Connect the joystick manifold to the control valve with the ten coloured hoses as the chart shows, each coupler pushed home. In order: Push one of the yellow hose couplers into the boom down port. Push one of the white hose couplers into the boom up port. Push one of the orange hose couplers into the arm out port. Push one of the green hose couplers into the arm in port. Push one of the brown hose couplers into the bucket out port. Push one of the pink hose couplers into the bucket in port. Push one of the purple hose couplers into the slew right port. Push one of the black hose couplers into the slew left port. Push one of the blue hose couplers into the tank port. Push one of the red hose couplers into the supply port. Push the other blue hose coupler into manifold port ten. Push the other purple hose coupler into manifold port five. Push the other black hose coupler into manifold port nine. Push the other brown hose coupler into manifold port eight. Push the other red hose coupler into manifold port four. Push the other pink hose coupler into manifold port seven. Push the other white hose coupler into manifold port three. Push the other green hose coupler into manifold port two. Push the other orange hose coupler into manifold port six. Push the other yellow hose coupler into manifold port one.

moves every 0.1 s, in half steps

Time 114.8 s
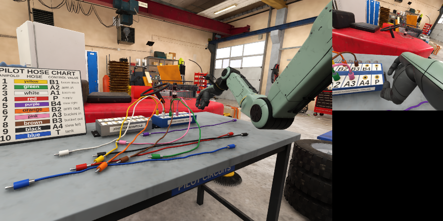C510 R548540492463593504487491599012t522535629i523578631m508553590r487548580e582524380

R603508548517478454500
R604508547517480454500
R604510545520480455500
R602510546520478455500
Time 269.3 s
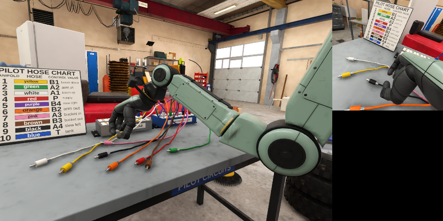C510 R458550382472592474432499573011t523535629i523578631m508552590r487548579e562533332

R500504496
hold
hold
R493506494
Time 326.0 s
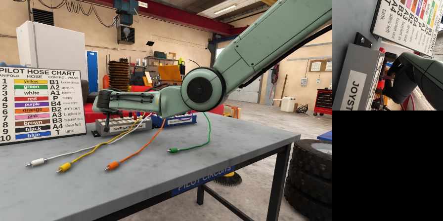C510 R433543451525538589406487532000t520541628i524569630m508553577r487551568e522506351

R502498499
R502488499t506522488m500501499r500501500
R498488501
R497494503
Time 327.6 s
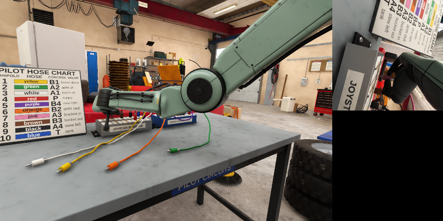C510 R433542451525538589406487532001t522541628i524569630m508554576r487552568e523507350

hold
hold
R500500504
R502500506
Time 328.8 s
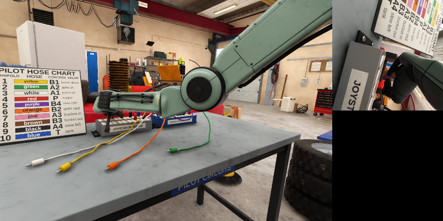C510 R433544452525538589406487532001t521541628i524569630m508554576r487552568e522506351

R501510497
R501512497
R502512499
hold
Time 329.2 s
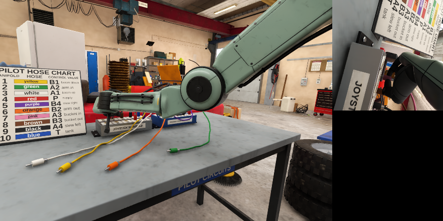C510 R433544451525538589406486532001t521542628i524569630m508554576r487552568e522506351

hold
R504518498502500504500t505523487i504479487
R506524500501500508500
R504524500500500506500
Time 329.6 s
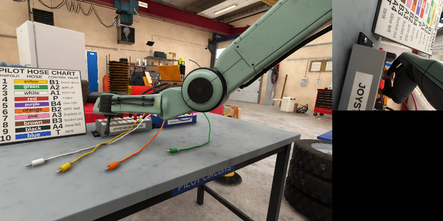C510 R433545451523539589407482532000t520542628i525569630m508554576r487552568e523506351

R504528500502500504500
R504530500501500502500
R507534501
R507534501499500498500
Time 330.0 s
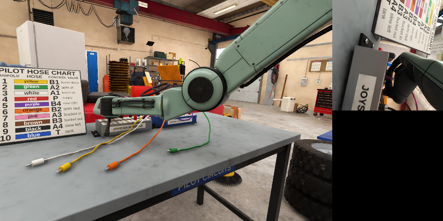C510 R433546451522538590407479531000t518543627i525569630m508554576r487552568e522506351

R507534501499500498500
R507534501
hold
hold
R506532500
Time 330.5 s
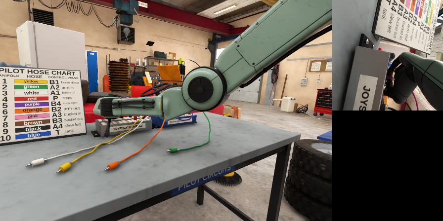C510 R433546451522538590408478531000t517543627i526569630m508554576r487552568e522506351

R507534497
hold
hold
R507530501
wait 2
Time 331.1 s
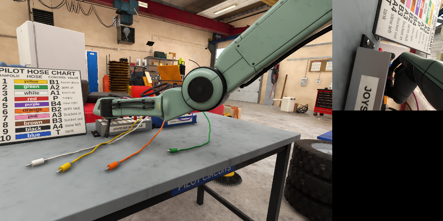C510 R433546451522538590408478531000t516543627i526569630m508554576r487552568e522506351

R506524500498500494500
R506518500497500493500
R504510500498500490500
R503500501498500490500
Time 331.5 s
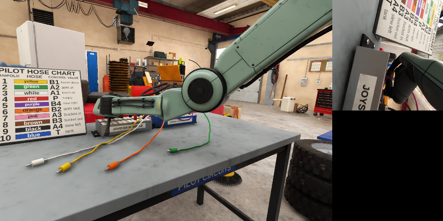C510 R433546451523539589407482531000t518543627i526569630m508554576r487552568e523506351

R503496501499500492500
R501492502500500494500
hold
R500494500499500498500
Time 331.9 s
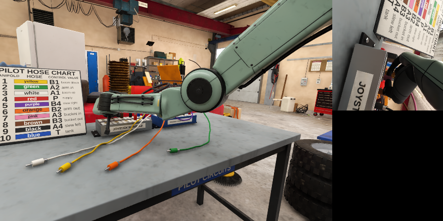C510 R433545451525538589406487532000t520542628i526569630m508554576r487552568e522506351

hold
Rt504522487
hold
R502502499
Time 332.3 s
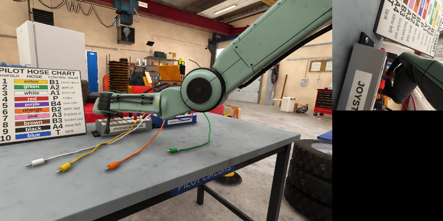C510 R433545451525538589406487532000t519542628i526569630m508554576r487552568e522506351

R502506499
R502508499
R502512499
hold
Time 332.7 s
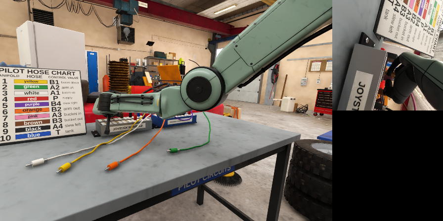C510 R433545451525538589406487532000t518543628i526569630m508554576r487552568e522506351

hold
R503506501
R503502501
hold
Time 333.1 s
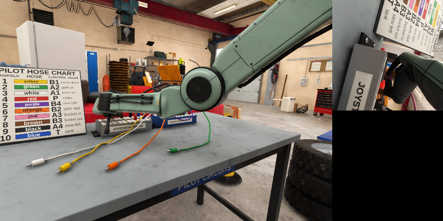C510 R433545451525539589406487532000t519542628i526569630m508554576r487552568e522506351

hold
Rt504517491i502483490
Rt501506497i500494497
Rt500499500i500499500
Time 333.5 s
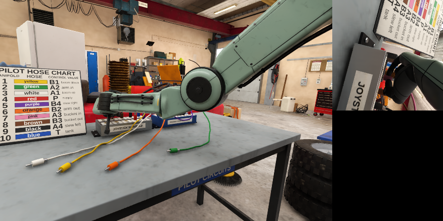C510 R433545451525539589406487532000t518542628i526569630m508554576r487552568e522506351

R502502499i499500500
Rt500499500i501500500
Ri500500499
Rt500498499i500502499
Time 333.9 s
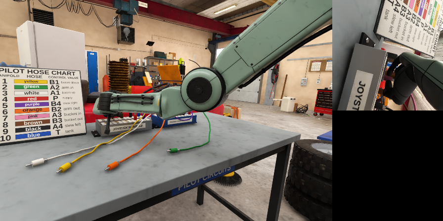C510 R433545451525539589406487532004t518540628i526571631m508554576r487552568e522506351

Rt502493501i499507499m500499504r500499503
Rt504493501i499508500m500498508r500497507
Rt504496501i499505501m500498509r500497508
Rt502501500i499501501m500499508r500498507
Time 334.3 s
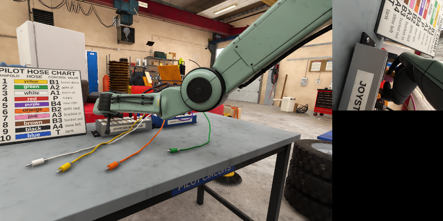C510 R433545451525539589406487532013t521533629i524578630m508552583r487549574e522506351

Rm500500506r500500505
hold
Rr500500502
Rm500501501
hold
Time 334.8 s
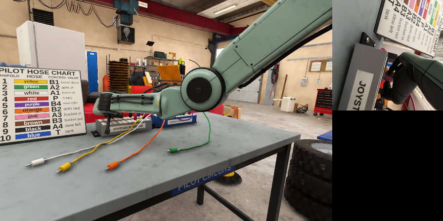C510 R433545451525539589406487532011t522535629i524578631m508552589r487548579e522506351

hold
R500496500493500490500
R498492501485500480500
R498492501488500488500
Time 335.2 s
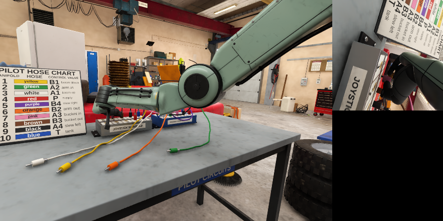C510 R433544451528542586405497532011t522535629i524578631m508553589r487548579e521504352

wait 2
R500498500500500500500
hold
Rt501501500i500498500
Rt500504500i500495500
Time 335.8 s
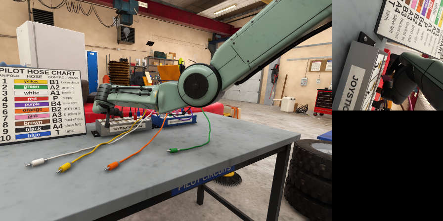C510 R433544451528542586405498532011t522535629i524577631m508553589r487548579e520504352

Ri500495500
Ri500495500
Rt500497500i500495500
Ri501495500
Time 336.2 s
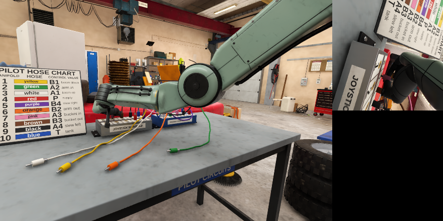C510 R433544451528542586405498532005t522538629i524571631m508553589r487548579e521504352

Ri501495500
Rt501500500i500499500
R500500500t501509496i501492495m500500498r500500499
Rt502518492i503485490m500499496r500500496
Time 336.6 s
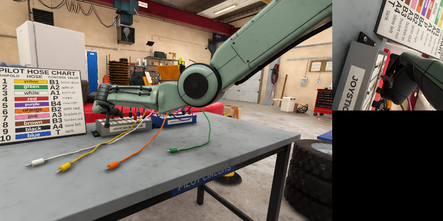C510 R433544451528542586405498532005t523537628i524568631m508553589r487548579e520504352

Rt503523488i505480486
Ri504481487m500500496r500500496
Rt502522490i504479487m500500496r500500497
Rm500500496r500500497
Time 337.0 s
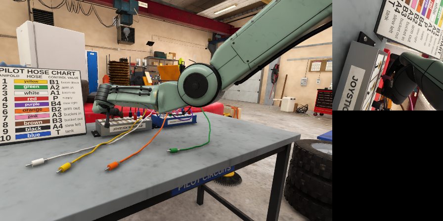C510 R433544451528542586405498532001t523540627i525567630m508552584r487548574e520504352

Ri504479487m500500496r500501497
Rt503521489i504478486m500500496r500501497
hold
Rm500500497r500501497
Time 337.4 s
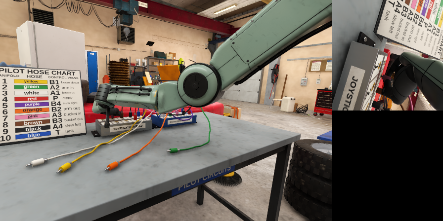C510 R433544451528542586405498532001t522540628i525567630m508552579r487549571e520504352

hold
Rm500501498r500501498
hold
Rm500502499r500502499
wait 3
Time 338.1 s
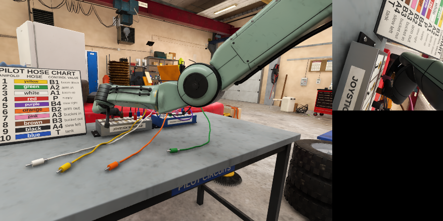C510 R433544451528542586405498532002t522540628i525567630m508554576r487552567e520504352

R501508497502500504500
R501514497503500507500
R503518497502500510500
R504522498502500510500
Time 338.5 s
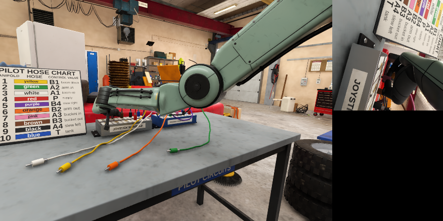C510 R433545451526542587406492532002t521540627i525567630m508555576r487552567e521505352

R504524500503500507500
R504528500503498507500
R504530500500500506500
R504532500500500504500
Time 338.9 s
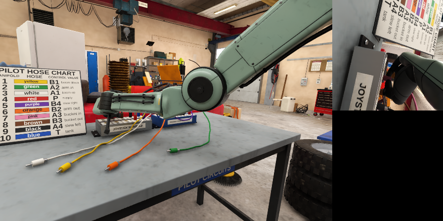C510 R433547451523542588406485532001t519541627i525567630m508555576r487552567e522506351

R504526500
R506528500500500500500
hold
hold
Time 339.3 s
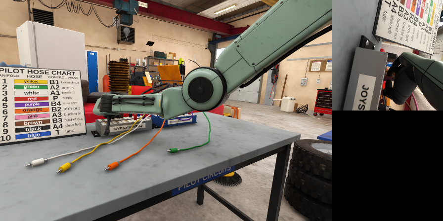C510 R433547451522542588407482532001t518541627i525567630m508555576r487552567e522506351

R505522502497500493500
R503516501497500488500
R503508501496500484500
R503500501495500483500
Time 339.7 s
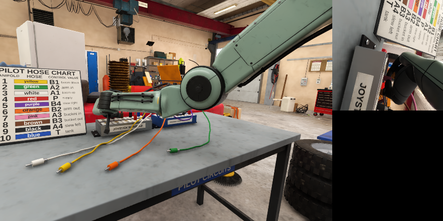C510 R433546451525542587406489532002t520540627i525567630m508555576r487552567e522505352

R501496502496500484500
R500492500495500489500
R502492499498500494500
hold
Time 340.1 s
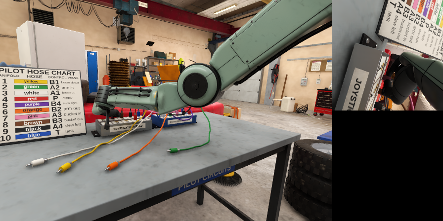C510 R433546451528543586405498532002t522540628i525567630m508555576r487552567e520504352

Rt502522488
hold
Rt501517491i503483490
Rt501506497i501494497
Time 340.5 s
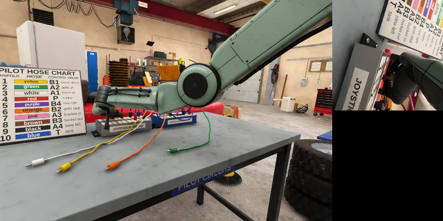C510 R433546451528542586405498532002t522540628i525567631m508555576r487552567e520504352

Rt500499500i499500500
Ri499500500
Rt500499500
Ri500500499
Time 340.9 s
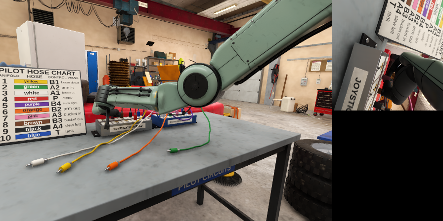C510 R433545451528542586405498532005t522538629i524569631m508555576r487552567e520504352

Rt500497499i500502499
Rt499493500i499508499m500499504r500498503
R500500500t500493500i499510499m500498508r500497507
Rt500498501i499507500m500498509r500497508
